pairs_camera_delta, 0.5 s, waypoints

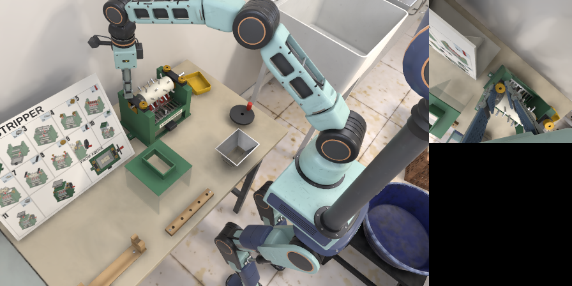R -274 -172 1089, -13 60 79, -24 -80 56, 24. Base. Camera 1749, 13 -59 -80

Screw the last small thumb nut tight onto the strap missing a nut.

position x=-1 y=+0 z=+0 rotation rx=-8.1 ry=+36.3 rz=+48.5 grip=-10 | base forward=+0 left=+0 turn_left=+0.0
